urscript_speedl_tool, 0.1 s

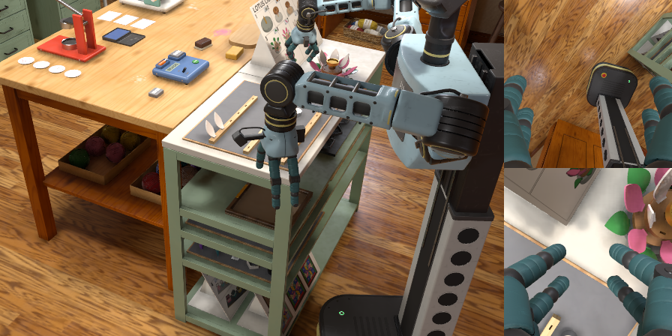R 198 917 1941, -2 94 34, 99 -2 12, 40, tips 19 -28 131, 19 28 131, -19 28 131, -19 -28 131. L 70 729 959, 0 100 0, -23 0 97, 112, tips 19 66 131, 19 -66 131, -19 -66 131, -19 66 131. Base. Camera 1918, 2 59 81, 100 -3 0

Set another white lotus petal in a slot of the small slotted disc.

speedl(in_tool([-0.112, -0.206, -0.037, 0.19, -0.02, -0.61]), a=5) # right
rq_move(163) # right
set_thumb([0.000, 0.000, 0.000]) # right
set_index([0.000, 0.000, 0.000]) # right
set_middle([0.000, 0.000, 0.000]) # right
set_ring([0.000, 0.000, 0.000]) # right
speedl(in_tool([0.000, 0.000, 0.000, 0.00, 0.00, 0.00]), a=5) # left
rq_move(0) # left
set_thumb([0.000, 0.000, 0.000]) # left
set_index([0.000, 0.000, 0.000]) # left
set_middle([0.000, 0.000, 0.000]) # left
set_ring([0.000, 0.000, 0.000]) # left
set_base([0.000, 0.000, 0.00])
